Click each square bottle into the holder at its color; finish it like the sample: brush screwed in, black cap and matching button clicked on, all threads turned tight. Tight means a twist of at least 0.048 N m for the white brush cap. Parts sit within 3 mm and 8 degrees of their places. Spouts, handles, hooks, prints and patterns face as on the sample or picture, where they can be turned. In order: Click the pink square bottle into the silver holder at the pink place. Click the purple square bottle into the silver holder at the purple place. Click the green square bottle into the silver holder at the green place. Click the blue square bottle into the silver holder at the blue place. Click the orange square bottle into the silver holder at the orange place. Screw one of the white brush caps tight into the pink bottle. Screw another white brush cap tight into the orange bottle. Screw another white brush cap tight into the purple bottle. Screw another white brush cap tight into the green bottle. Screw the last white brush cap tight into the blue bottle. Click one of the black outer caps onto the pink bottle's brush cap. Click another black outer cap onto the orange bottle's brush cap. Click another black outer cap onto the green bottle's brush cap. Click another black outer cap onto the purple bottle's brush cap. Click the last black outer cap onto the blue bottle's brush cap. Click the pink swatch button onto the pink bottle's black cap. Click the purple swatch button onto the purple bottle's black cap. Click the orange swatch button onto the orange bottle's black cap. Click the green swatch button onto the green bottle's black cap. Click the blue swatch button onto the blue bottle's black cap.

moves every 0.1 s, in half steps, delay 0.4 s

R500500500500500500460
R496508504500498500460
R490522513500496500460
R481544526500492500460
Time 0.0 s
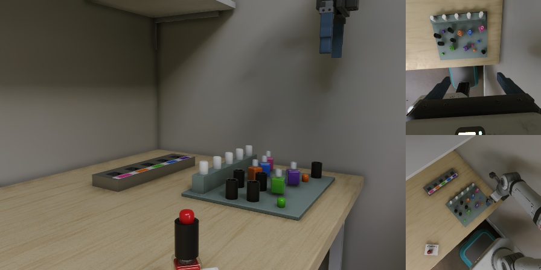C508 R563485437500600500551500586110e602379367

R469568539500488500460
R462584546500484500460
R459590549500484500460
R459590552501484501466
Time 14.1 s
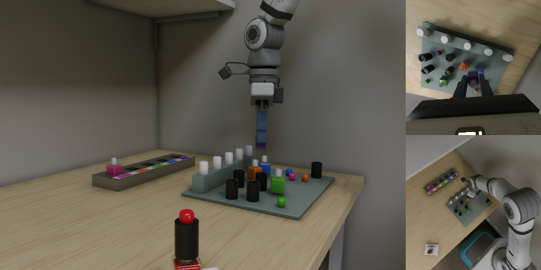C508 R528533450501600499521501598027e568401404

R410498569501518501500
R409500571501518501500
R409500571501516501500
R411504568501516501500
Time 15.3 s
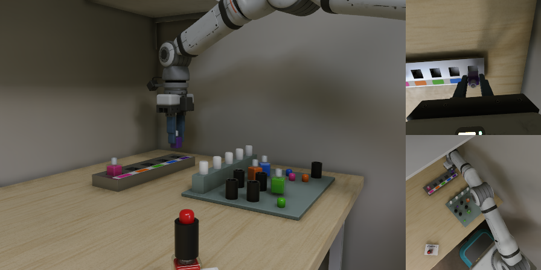C508 R478542488501600499553500585027e540454425

hold
hold
R500508500
R499518499
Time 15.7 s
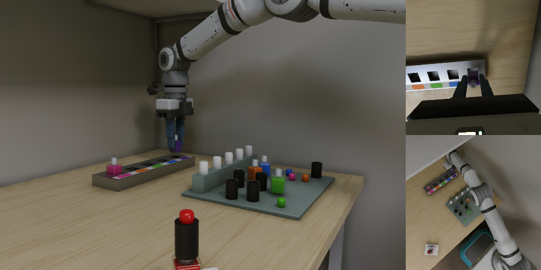C508 R478544488501600499554500584027e540457425

R499524499
R500524500
R501524499
R501524499
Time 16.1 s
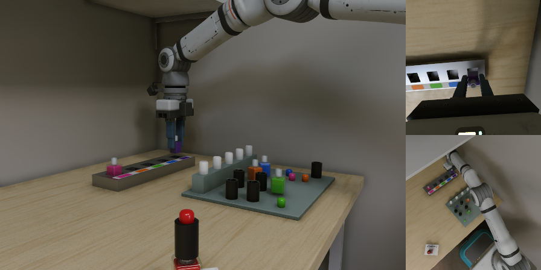C508 R478545488501600499554500584027e540457425

R503522497
R503526497500500500500
R503528497
hold
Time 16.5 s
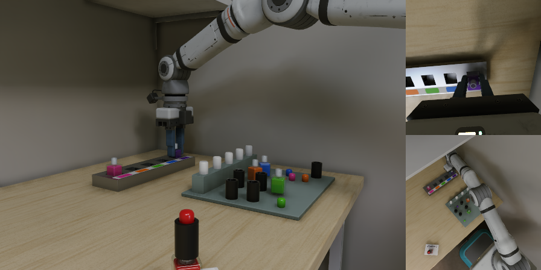C508 R478550488501600499554500584028e539460426

hold
R503520497
R501512499
R500504500
R500496500
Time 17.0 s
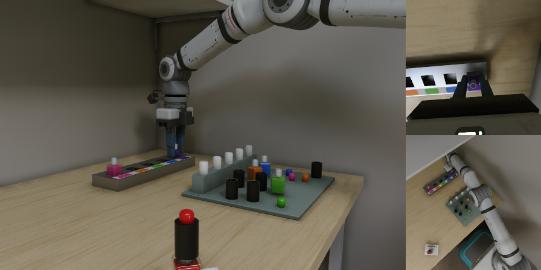C508 R478550488500600500554500584027e539461426

R500494500
hold
hold
R500498500500500500500
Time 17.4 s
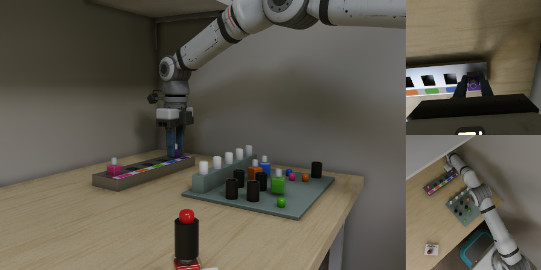C508 R478550488500600500554500584027e539460426

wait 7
R500500500500500500510
R500500500500500500509
hold
hold
R501494499
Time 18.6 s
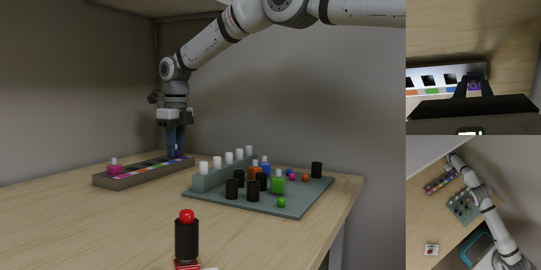C508 R478550488500600500554500584027e539460426

R500478500
R501460499
R511454488500498500500
R523456472
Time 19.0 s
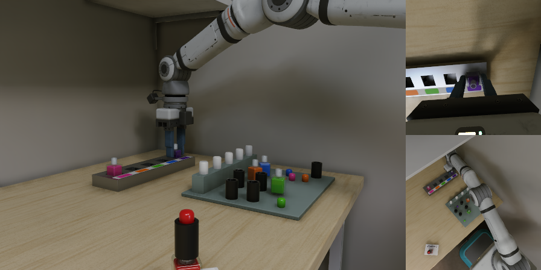C508 R478550488500600500554500584036e539460426

R544468448500496500500
R563482425500496500500
R575490412500494500500
R577494410499494499500
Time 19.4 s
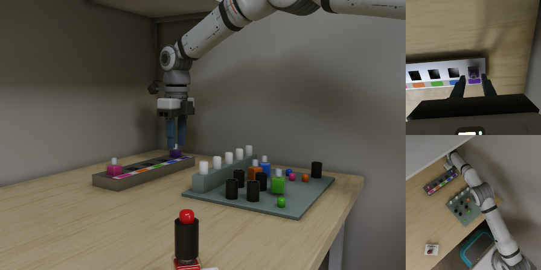C508 R479544487500600500554500584036e540454425

R575496409499494499500
R574498410499494499500
R577496410499494499500
R577496410499494499500
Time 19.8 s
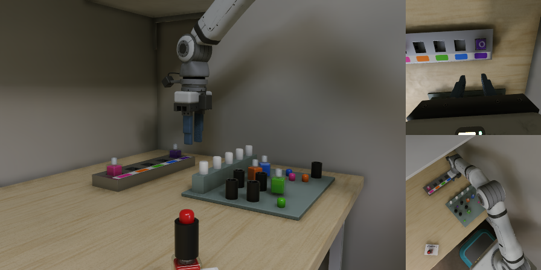C508 R491539473500600500551500586036e546430417

R575496412499494499500
R575496412499494499500
R575496412499494499500
R572496412499494499500
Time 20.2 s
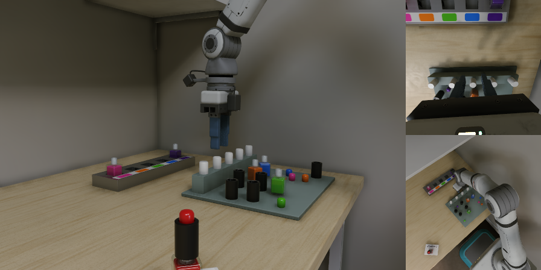C508 R509537452500600500547500589036e554413408

R566500422500494500500
R555506436
R534518461499496499500
R515526481
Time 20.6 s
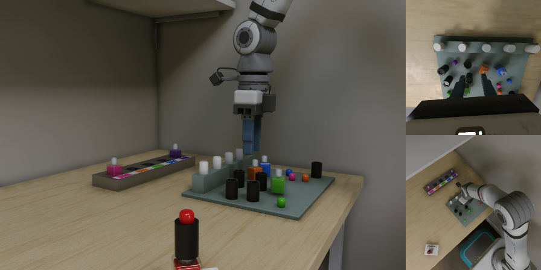C508 R525536432500600500542500591036e562401398

R503518494
hold
hold
hold
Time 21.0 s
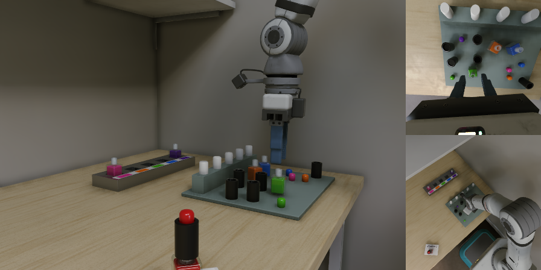C508 R534538421500600500540500592036e566396393

R501510501
R501520501
R501532501
R499540501
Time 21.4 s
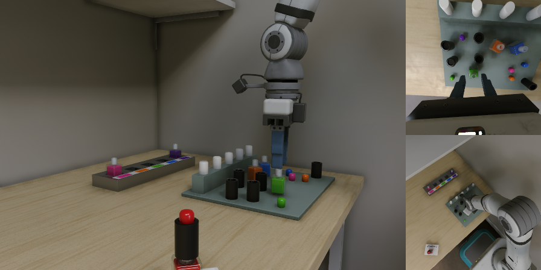C508 R535540420500600500539500592036e565397394

R500536500
R500526500
R500512500
R500504500
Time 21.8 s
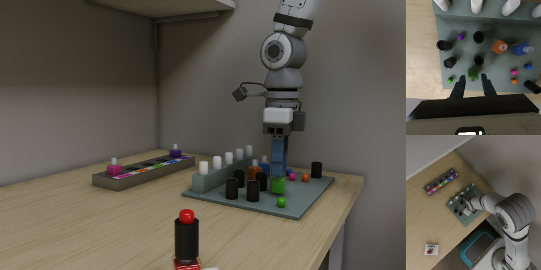C508 R535545421501600500539500592036e562400396

hold
R500500500500500500464
R500498500
hold
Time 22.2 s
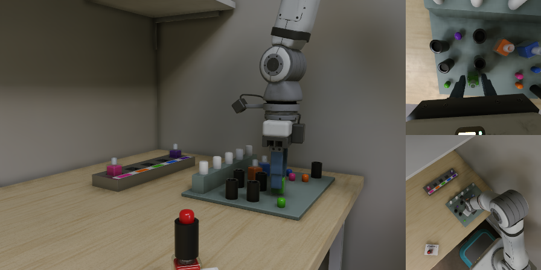C508 R535550421501600500539500592036e559404399

hold
hold
R500500500
hold
hold
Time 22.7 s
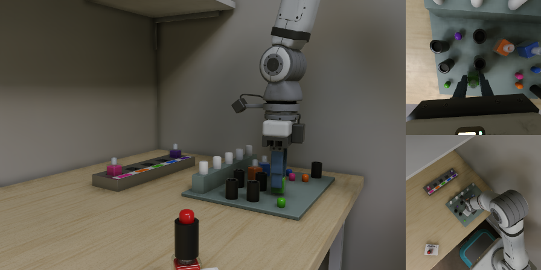C508 R535550421501600500539500592028e559404399

R500484500
R500466500
R496442502
R489430506
R467436521500502500500
R442454536499504501500
R422476547500506500500
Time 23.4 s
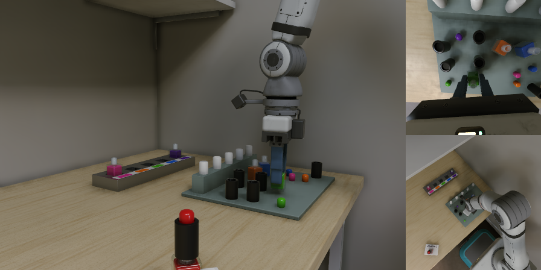C508 R535548421500600500539500592027e561401398

R414492553500506500500
R410498555500506500500
R410500555
R410500555501504501500
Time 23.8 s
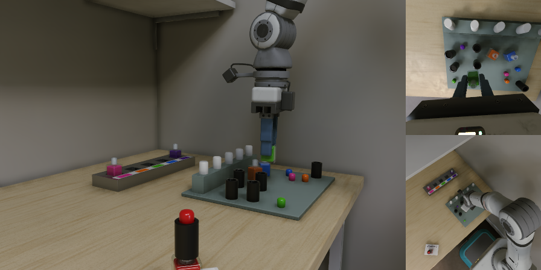C508 R528534425500600499541500591027e565396393

R410500555501506501500
R411500556500506500500
R411500556500506500500
R410498555500506503500
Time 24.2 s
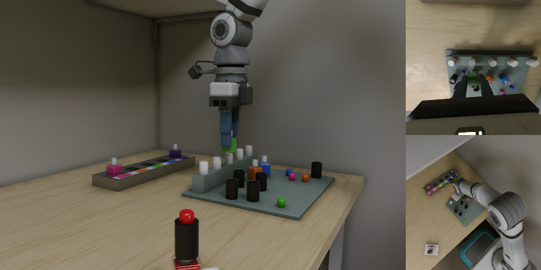C508 R509533437501600499544500590027e556404398

R411498553500506503500
R411502553501506501500
R414508553
R429526543501504501500
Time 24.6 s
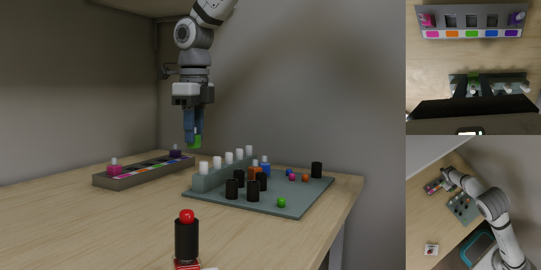C508 R489533449501600499548500588027e546417404

R449544531501506501500
R472546518
R489536509
R499518501
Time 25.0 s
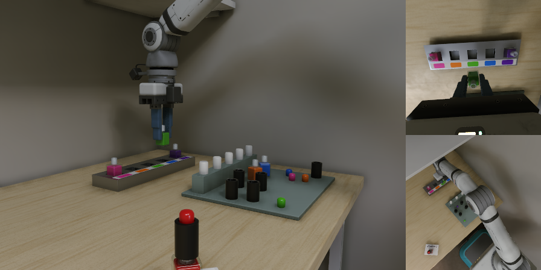C508 R470534460501600499552500586027e537434410

hold
hold
hold
R499508501499502499500
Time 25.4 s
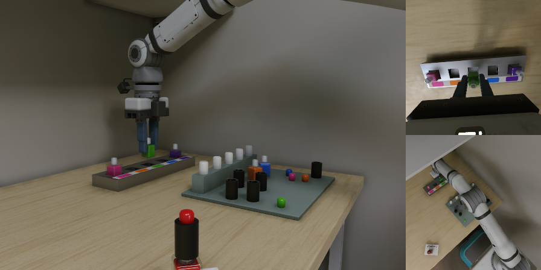C508 R463543465501600500554500584027e532449413

R499516501
R499524501
R500524500
R501524499
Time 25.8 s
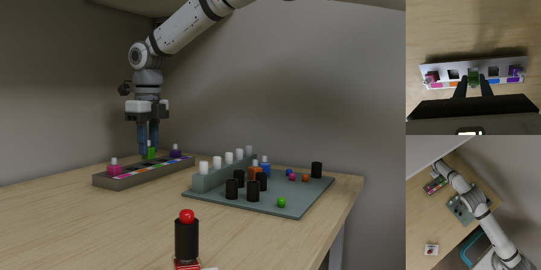C508 R463544465500600500554500584027e532449413

R501524499
R503522500
R503526497
R504528498
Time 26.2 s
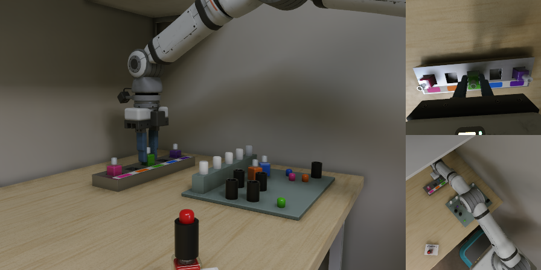C508 R463549465501600499555500584028e531453414

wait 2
R503520497
R501512499
R500504500
R500496500
R500494500
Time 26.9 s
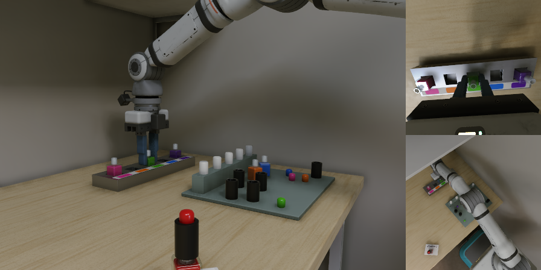C508 R463550465501600500555500584027e530454414

hold
hold
R500498500500500500500
hold
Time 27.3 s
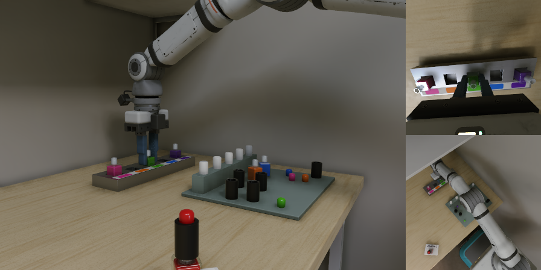C508 R463550465501600500555500584027e531454414

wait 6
R500500500500500500510
R500500500500500500509
hold
hold
R501496499
R500480500
R503464500
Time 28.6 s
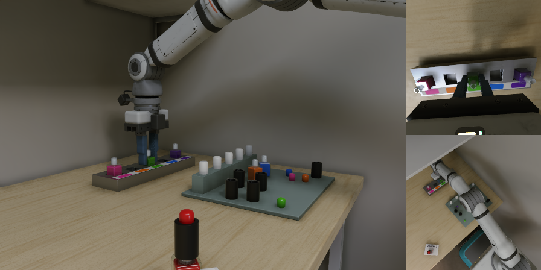C508 R463550465501600500555500584031e531454414

R513460498499498501500
R532466495499492501500
R563476491500486500500
R592484485501480499500
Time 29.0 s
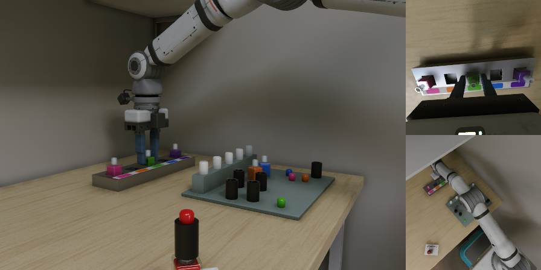C508 R463550465501600500555500584036e531453413

R606488481500476500500
R608490481499474499500
R608490481499474499500
R610490483500476500500
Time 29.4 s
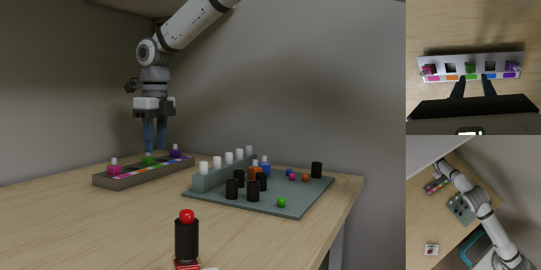C508 R470542464500600499550500587036e535441413

R611490481500476500500
R611492481500474497500
R608492481500474497500
R606492481500476500500
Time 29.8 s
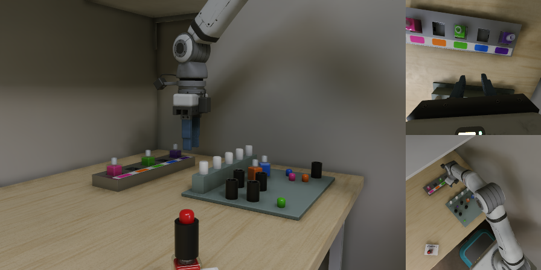C508 R493539460500600499533501594036e547422411

R596496483500478500500
R579502486499482499500
R548516493500488497500
R521524498500492497500
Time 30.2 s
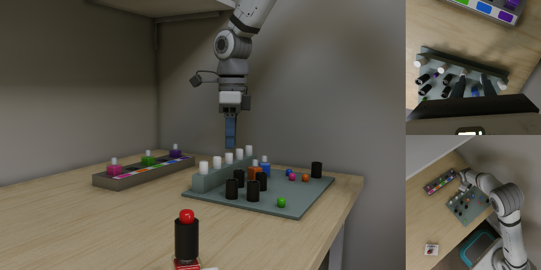C508 R516537456500600500514500599036e559410409

R504518498
R500506500500498500500
hold
hold
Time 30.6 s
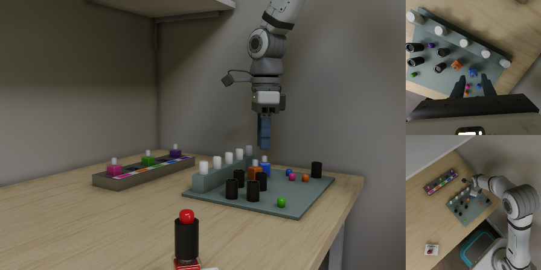C508 R533538453500600500501500600036e567405409

R500508500
R499518499
R499532499500502500500
R500542500
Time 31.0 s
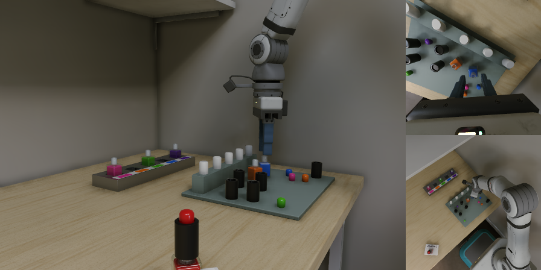C508 R534540453501600500499500600036e566406410

R500536500
R500524500
R500512500
hold
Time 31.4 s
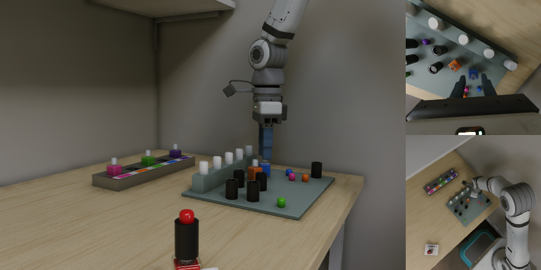C508 R533544453501600500499500600036e565408412

hold
R500498500500500500464
hold
hold
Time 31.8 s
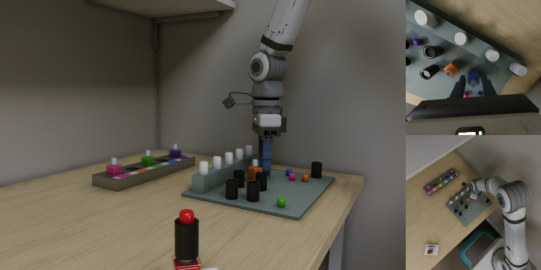C508 R533550453501600500500500600036e563412414

hold
hold
hold
R500484500
